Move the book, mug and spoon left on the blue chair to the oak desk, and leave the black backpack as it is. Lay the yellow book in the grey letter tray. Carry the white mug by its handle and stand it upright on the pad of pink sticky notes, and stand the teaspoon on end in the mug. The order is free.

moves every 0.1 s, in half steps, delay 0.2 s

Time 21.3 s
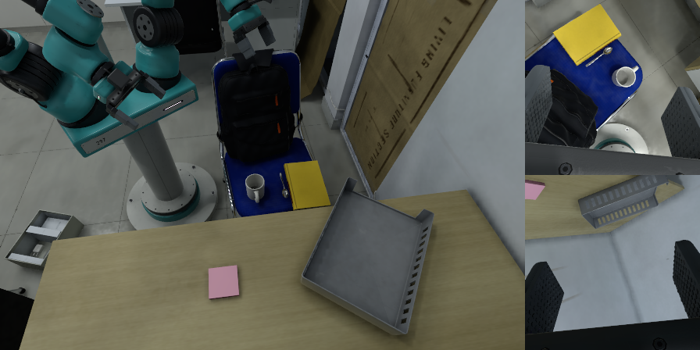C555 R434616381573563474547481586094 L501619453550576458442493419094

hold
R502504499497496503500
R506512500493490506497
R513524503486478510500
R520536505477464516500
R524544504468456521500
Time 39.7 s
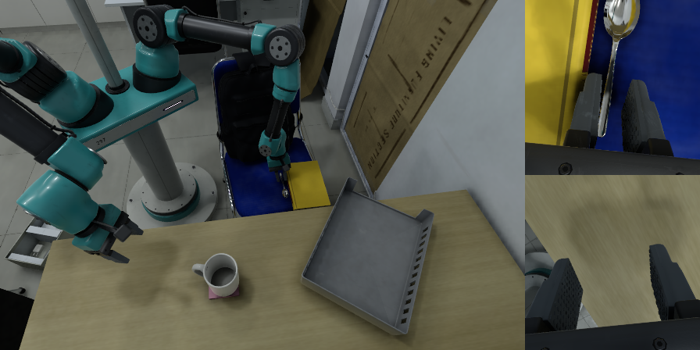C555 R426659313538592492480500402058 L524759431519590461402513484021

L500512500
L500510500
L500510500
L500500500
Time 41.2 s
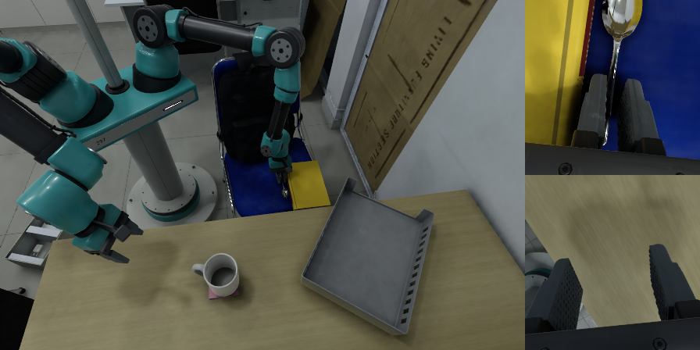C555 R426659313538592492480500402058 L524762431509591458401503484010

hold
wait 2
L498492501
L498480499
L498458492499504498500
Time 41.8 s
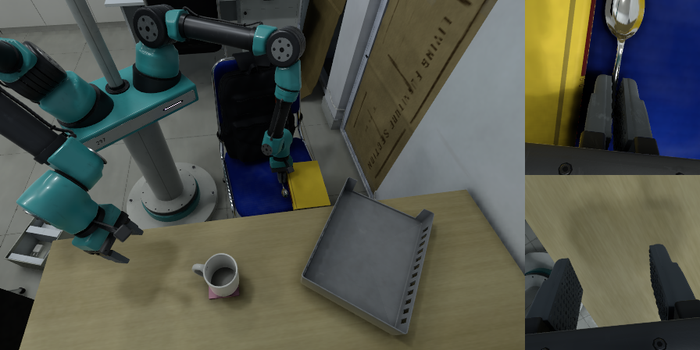C555 R426659313538592492480500402058 L524762432507591458401500484007

L493440483497512497500
L486428464494526493500
L479422444491542488500
L472418425487554483500
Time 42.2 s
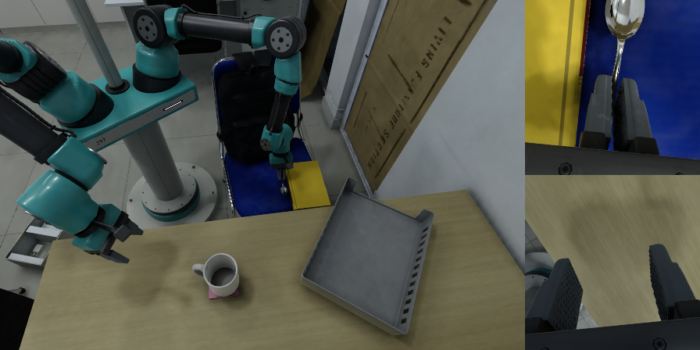C555 R426659313538592492480500402058 L523752429506590457401502490007

L467416414484562479500
L466414412482564478500
L467412416479562477500
L465408414479562475500
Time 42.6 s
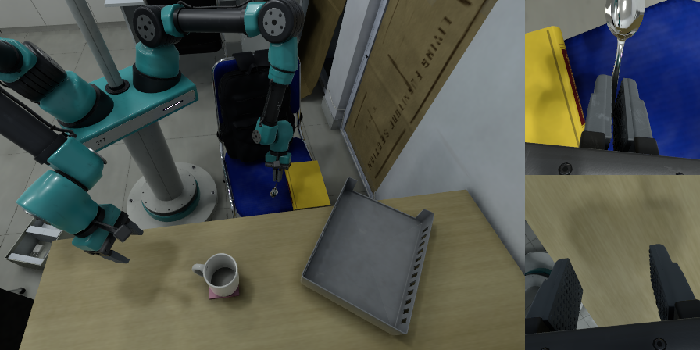C555 R426659313538592492480500402058 L517734412498585448406516530007

L467410416476562473500
L468410417476560471500
L468408417476558471500
L468406417475558469500
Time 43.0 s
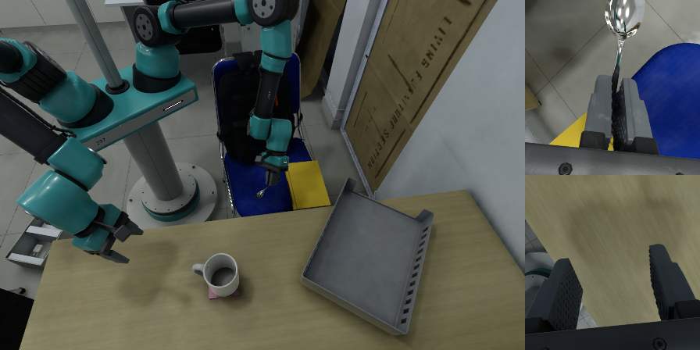C555 R426659313538592492480500402058 L510715394487577438434540564007

L469408421475558467500
L468406419475558467500
L468408419473556468500
L471410421472554464500
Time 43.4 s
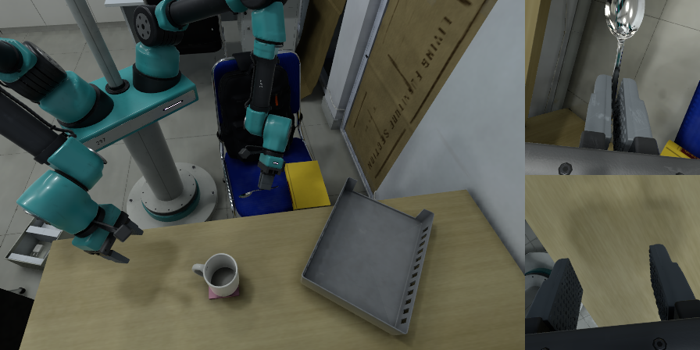C555 R426659313538592492480500402058 L503695376476570433477563574007

L471412421473554462500
L471414421473554462500
L473416420473552462500
L473416420475550459500
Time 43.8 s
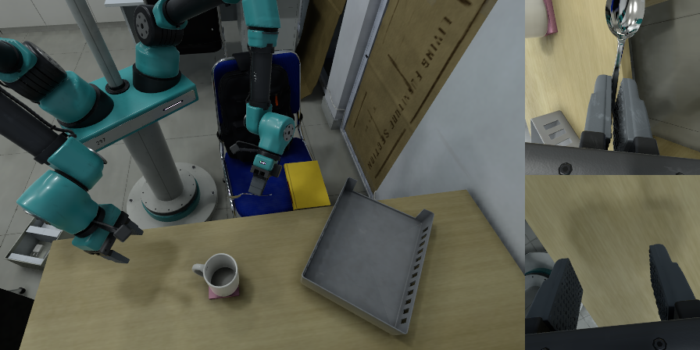C555 R426659313538592492480500402058 L496675359467565432525576560007

L473420420474550457500
L472422416476548457500
L472426416476548457500
L471430413475548453500
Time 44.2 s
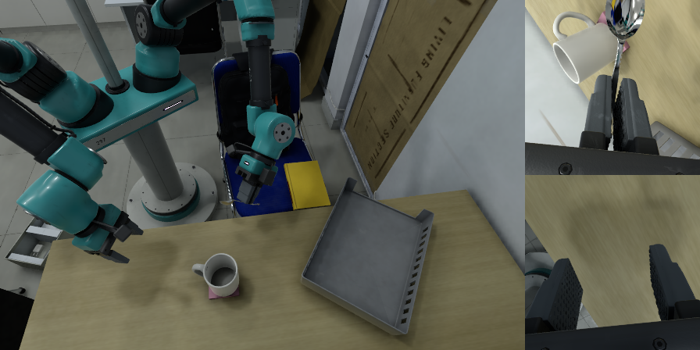C555 R426659313538592492480500402058 L490658342461564434566569528007

L472436408475546451500
L471444404477544450500
L474456403479540452500
L474474401481538451500
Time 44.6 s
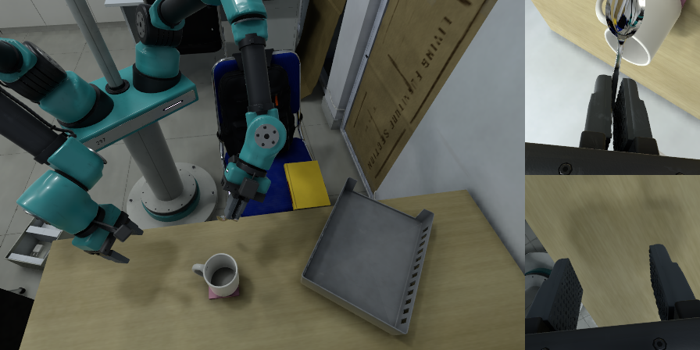C555 R426659313538592492480500402058 L483643322461566436590542489007

L476488409482534455500
L484498432487524468500
L491504457492514479500
L494504479
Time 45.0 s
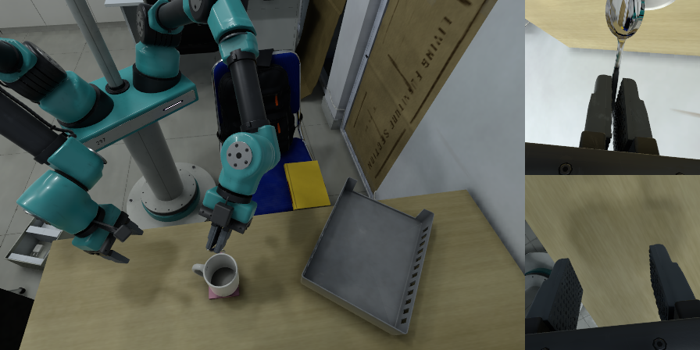C555 R426659313538592492480500402058 L478638302467570437591507460007

hold
hold
L501500502500500500500
L500502500
L502512499
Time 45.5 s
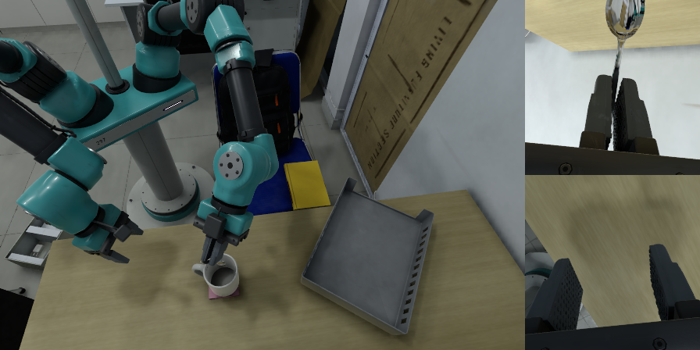C555 R426659313538592492480500402058 L477639298469571437590500456007

L502526499
L502544499
L501558498
L502568499
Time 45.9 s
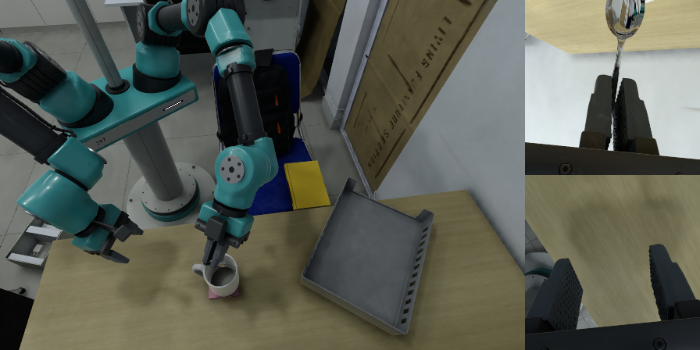C555 R426659313538592492480500402058 L477642298469571437590500456007

L500570500
L498564499
L498556499
L499542498
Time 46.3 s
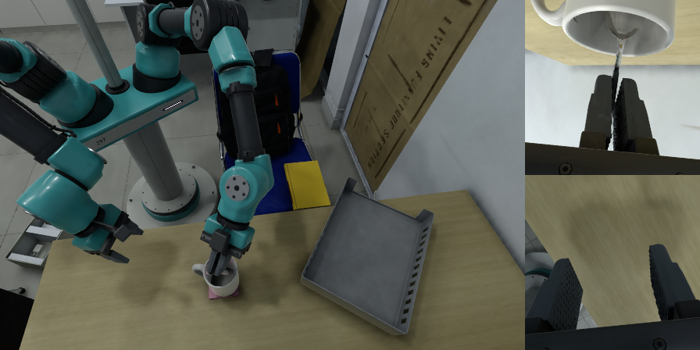C555 R426659313538592492480500402058 L477657298469571437590500456007

L499530498
L499520498
L499512498
hold
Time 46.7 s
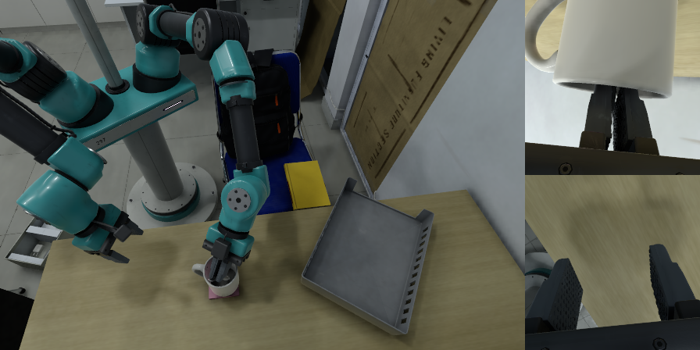C555 R426659313538592492480500402058 L477665297469571437590500456007

hold
hold
L500500500500500500515
hold
hold
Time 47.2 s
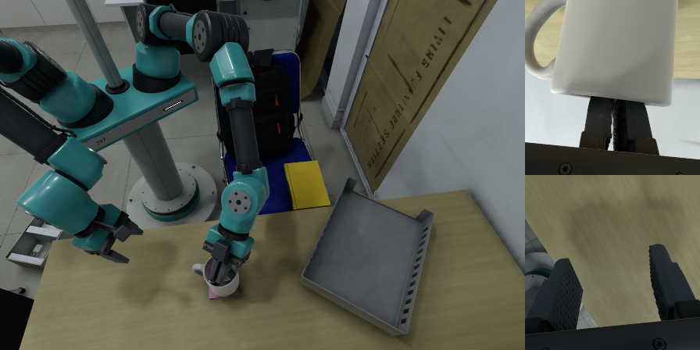C555 R426659313538592492480500402058 L477666297469571437590500456007

hold
L501496504
L505488511
L509472520
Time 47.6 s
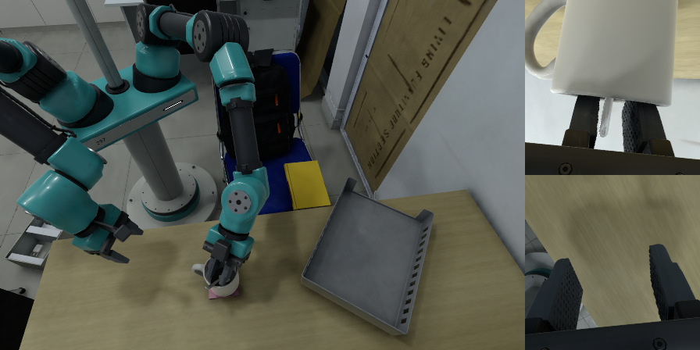C555 R426659313538592492480500402058 L477666297469571437590500456022

L516454529
L518442537
L519434540
L516438535
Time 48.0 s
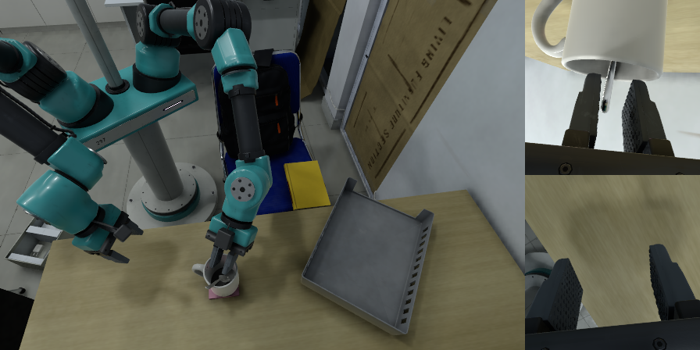C555 R426659313538592492480500402058 L480659302469571436590500456022

L512454524
L508474514
L503488505
hold
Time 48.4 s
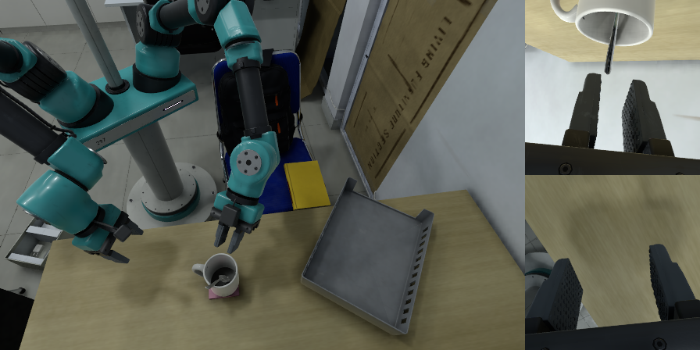C555 R426659313538592492480500402058 L483648309469571436590500456022

hold
hold
L505510511501500498500
L511524526502502493500
L523542548503502489500
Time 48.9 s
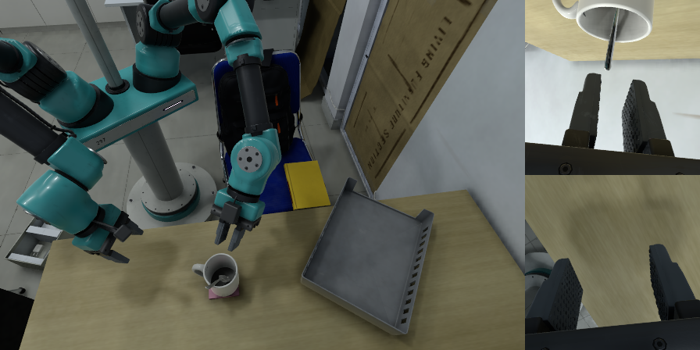C555 R426659313538592492480500402058 L483647309469571437590500456022

L532558568504502484500
L538566581506506484500
L540572589508508483497
L544574594508510483497
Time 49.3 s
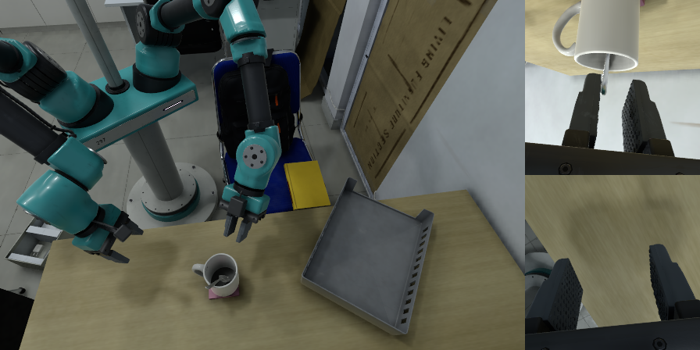C555 R426659313538592492480500402058 L487655319474574438589494455022

L542572595508510483500
L542572596510510485500
L542570595510508485500
L546570597510506477500
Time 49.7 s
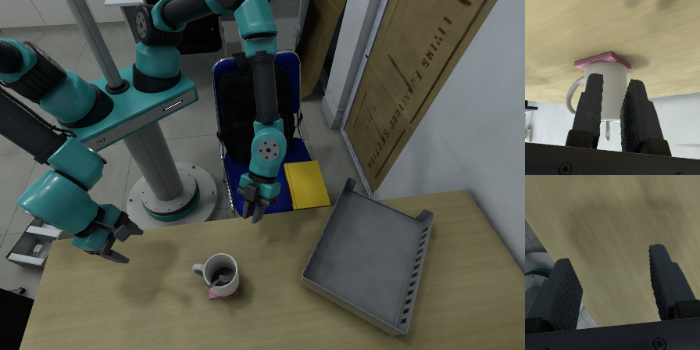C555 R426659313538592492480500402058 L497671339479580444585486448019

L545570598513504470500
L546568595517504462500
L543566592518504460497
L544566594521504461500
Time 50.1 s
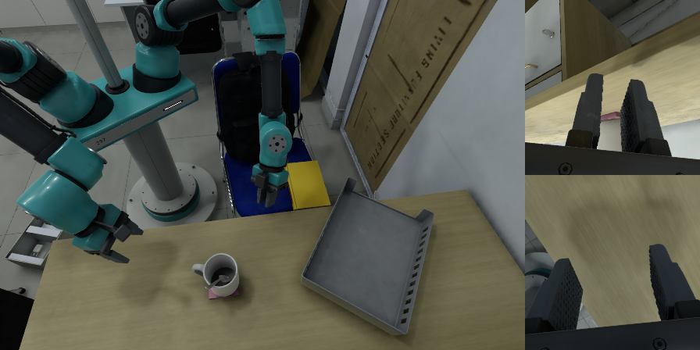C555 R426659313538592492480500402058 L506686359491587452579477443019

L544568596524506467500
L545568598524510475500
L545570598522512482500
L545570598521512486500
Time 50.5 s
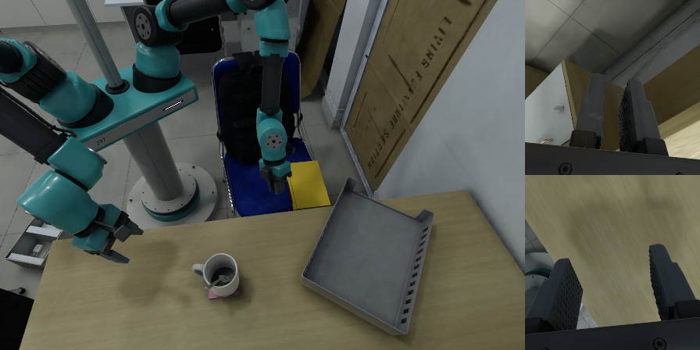C555 R426659313538592492480500402058 L516700380514593466568466435016

L542570596522510488500
L542570595522510490500
L542572595522512490500
L543570592524512489500
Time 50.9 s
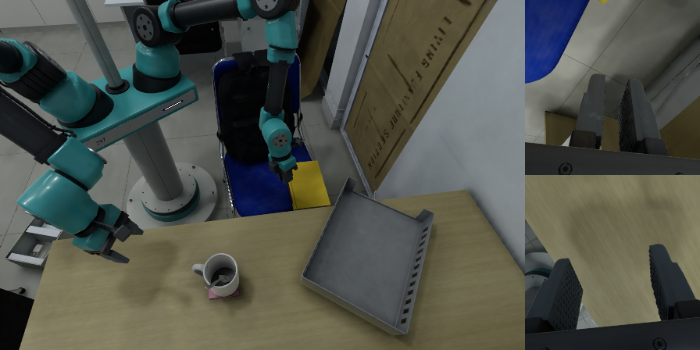C555 R426659313538592492480500402058 L525715401522595479558470424016

L544574594526512487500
L545574592527512487500
L542574590529512486500
L541572584529512486500
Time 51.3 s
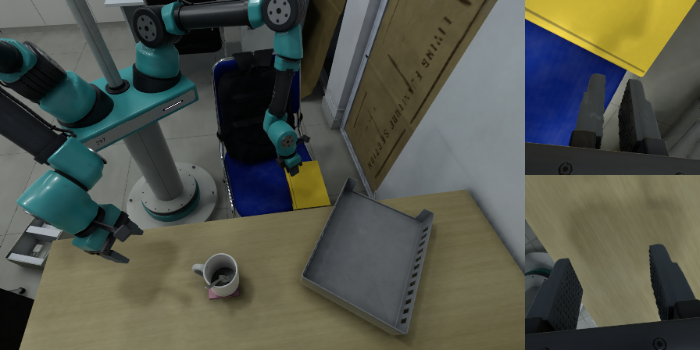C555 R426659313538592492480500402058 L534731422528596494548480415016

L537568577526512489500
L530552558521508492500
L518534537513504494500
L508516516507502496500
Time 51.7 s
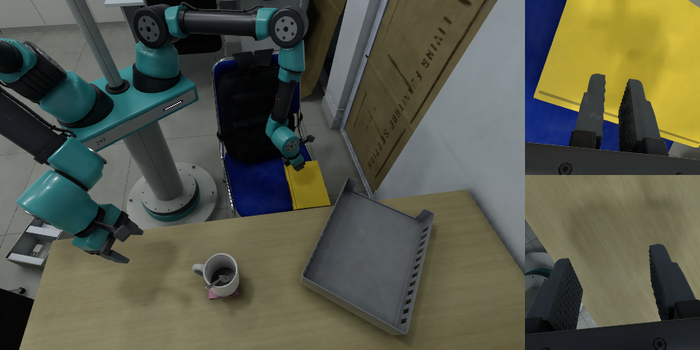C555 R426659313538592492480500402058 L543747440537592510539495408016

L503506505
hold
hold
L499502498
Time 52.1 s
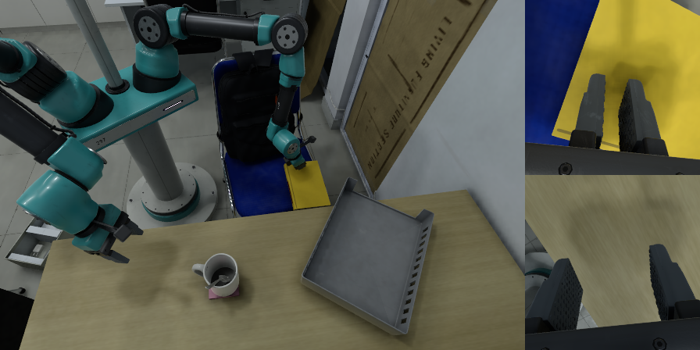C555 R426659313538592492480500402058 L546751446539591516537500407016

L503518495
L508540492
L508540492
L503526497
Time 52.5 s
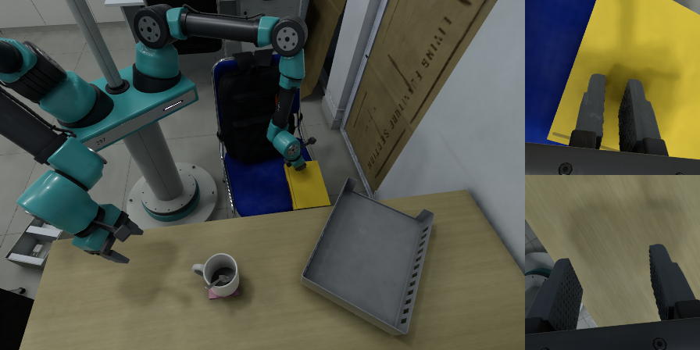C555 R426659313538592492480500402058 L546754445539591516537500407016

L506508500
hold
hold
hold
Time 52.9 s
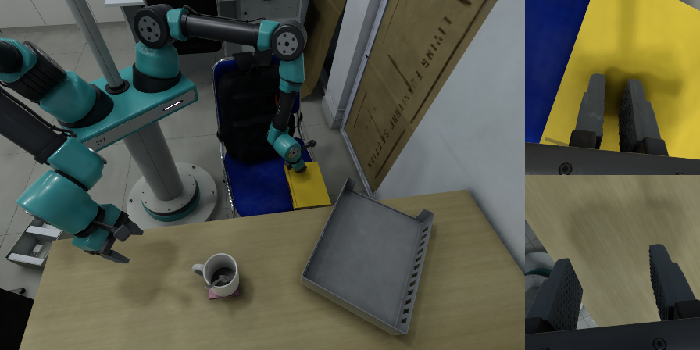C555 R426659313538592492480500402058 L547757445539591516537500407015

hold
L500502500500500500497
L500508500
L500512500
L499514502
L498514501
L493516496
L485516490
L472516480
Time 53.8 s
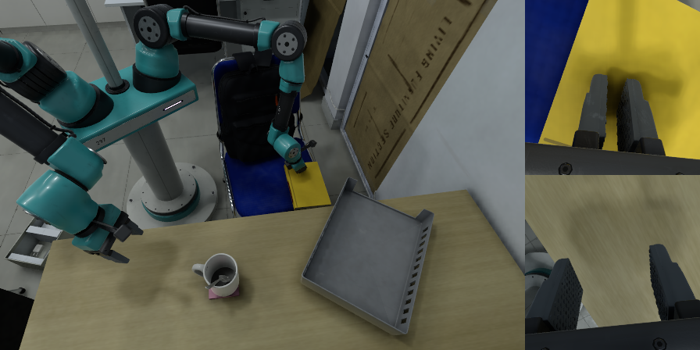C555 R426659313538592492480500402058 L547757444539591515537500407013

L459518471
R500500500 L449518464
L447520462
L442518460
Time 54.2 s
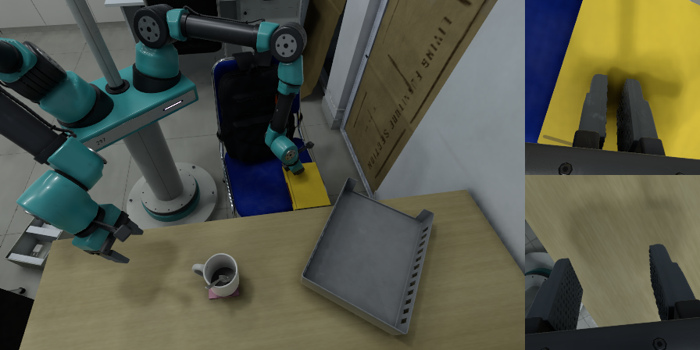C555 R426659313538592492480500402058 L543756441540590516537500407012

L440518460
L442518462
L442520462
L442518462
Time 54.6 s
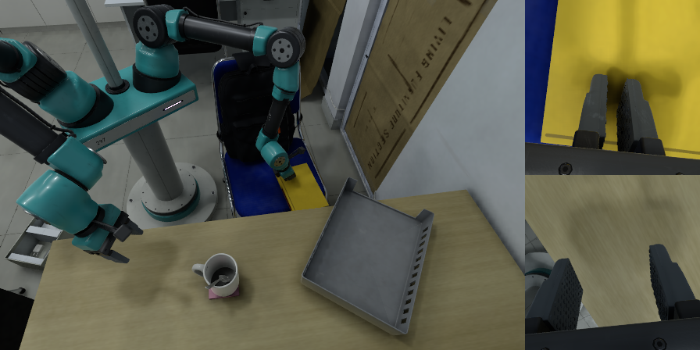C555 R426659313538592492480500402058 L533756433540590516537500407013

L445518463
L452518467
L455516472
L468516482
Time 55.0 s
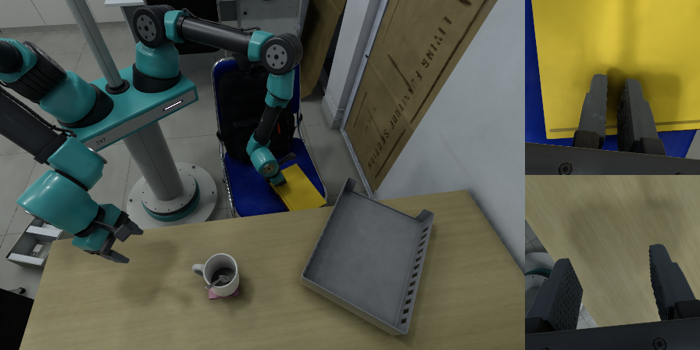C555 R426659313538592492480500402058 L523756425540590516537501407013

L480516489
hold
L491516498
hold
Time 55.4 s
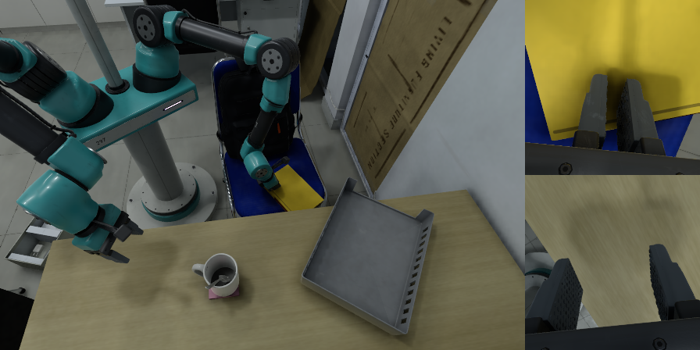C555 R426659313538592492480500402058 L517756421540590516537501407013

hold
hold
L496520501
hold
L502520499
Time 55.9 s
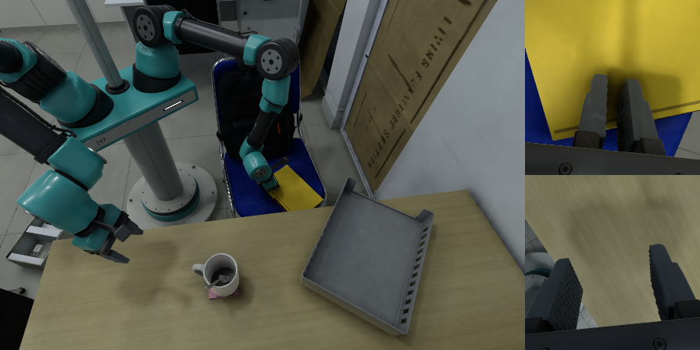C555 R426659313538592492480500402058 L516756421540590516537501407013

L509520496498502501500
L518522491498504501500
L526522487498504499500
L531522485497504497500
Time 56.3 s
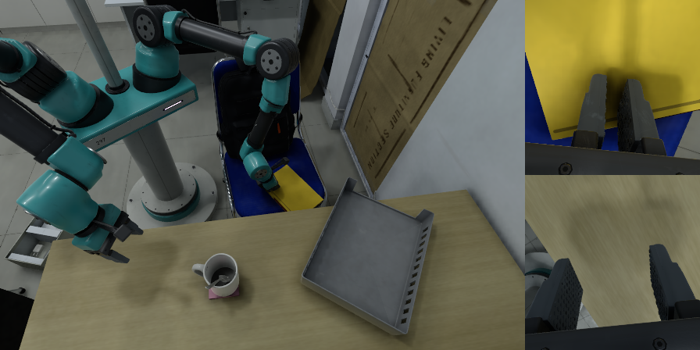C555 R426659313538592492480500402058 L516756420539591516536501407014

L532520487499504496500
L534522487499506496500
L530522488
L523522492497504497500
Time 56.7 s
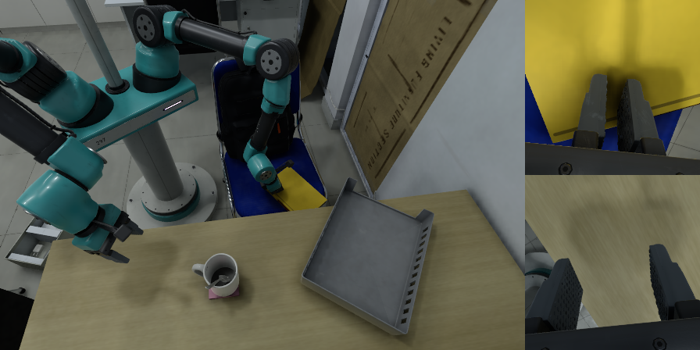C555 R426659313538592492480500402058 L521756417539591515533501406014

L517522495
hold
hold
L506512500
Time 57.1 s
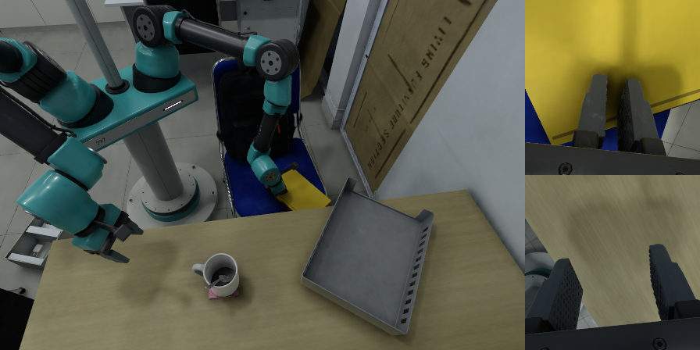C555 R426659313538592492480500402058 L525757415539591513530501405013

L506500500499498496505
L507486494497490490500
L502472485494480487512
L501470471491468480500
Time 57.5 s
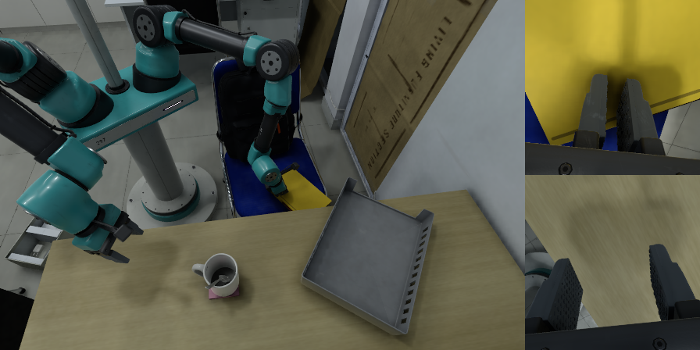C555 R426659313538592492480500402058 L526756415540591513531501405015

L500476463487458473510
L499486457484454469500
L501492456483452465510
L503498456480454464500
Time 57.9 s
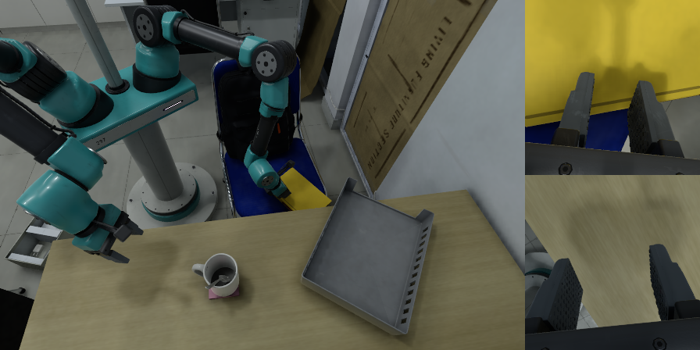C555 R426659313538592492480500402058 L526751409549585518550489414036

L504504460478456464509
L506510461478456464500
L510514466476456463507
L513516470474458463500
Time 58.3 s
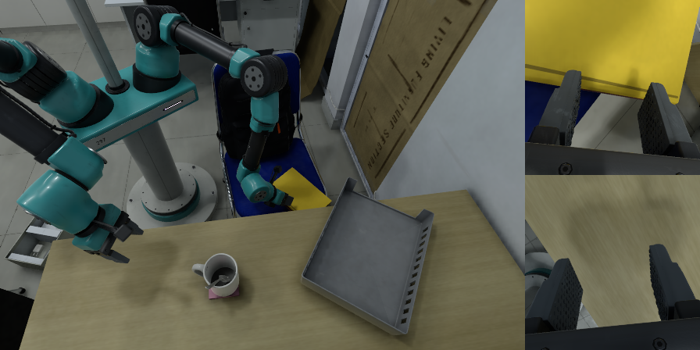C555 R426659313538592492480500402058 L527751400562574526570462440054

L516518473474460463507
L516518475473460462500
L517518479473460462505
L518518481473462462500
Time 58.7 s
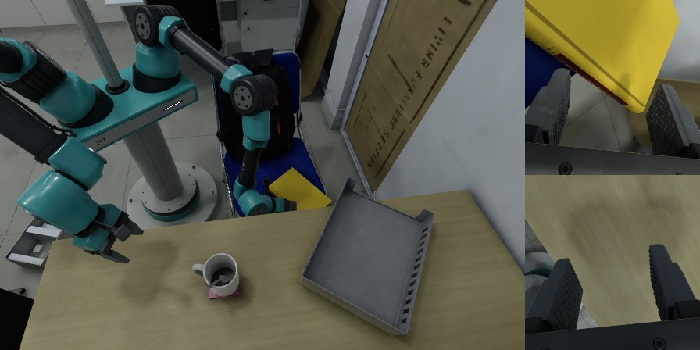C555 R426659313538592492480500402058 L530754393571561535570434472068

L518518483471464460500
L517518485471468462500
L515514488475472467500
L510510491481478474500
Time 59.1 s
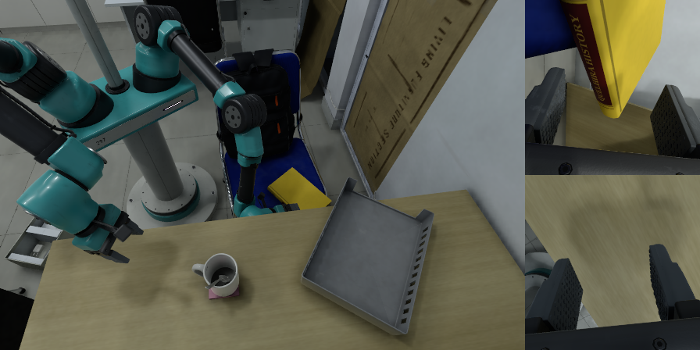C555 R426659313538592492480500402058 L533758389575547546550414507073

L507506496490488484500
L504504499496494493500
hold
hold
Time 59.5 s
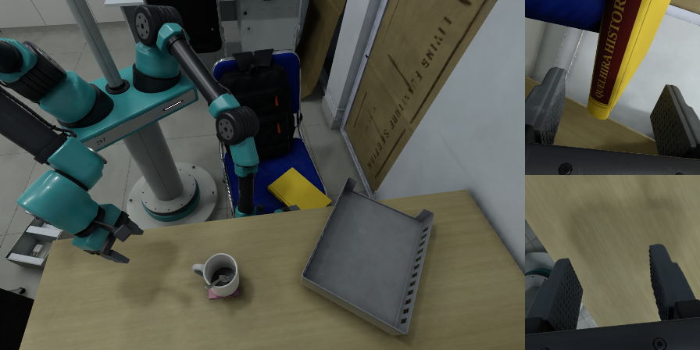C555 R426659313538592492480500402058 L536760387576540552530408526073

L507504502
L518510506502502501495
L532516510505502503500
L540518512505502503494
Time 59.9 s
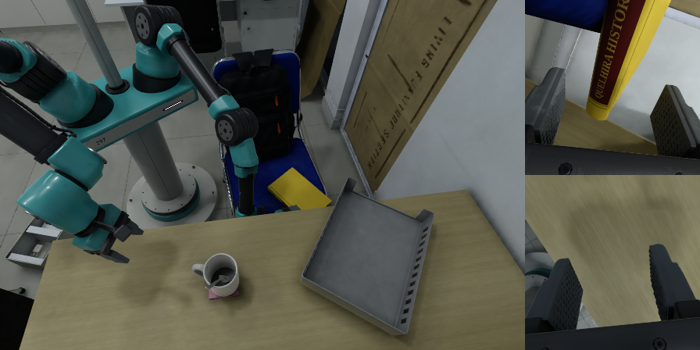C555 R426659313538592492480500402058 L537761388575539553529408527073

L543516515
L541512516502500501500
L532506512
L521504509
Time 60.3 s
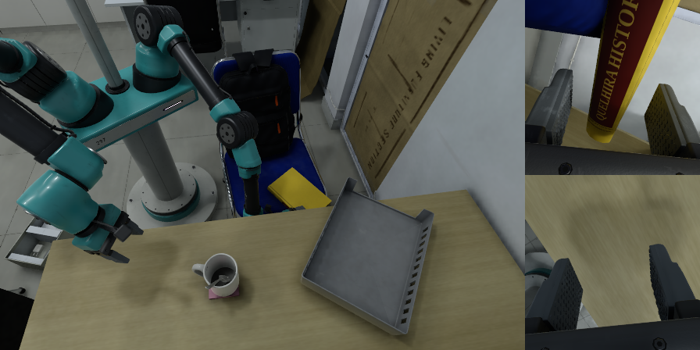C555 R426659313538592492480500402058 L544764390575539553531408524062

L511500503
L504500501500502500497
L500500500
L501500502500500500460
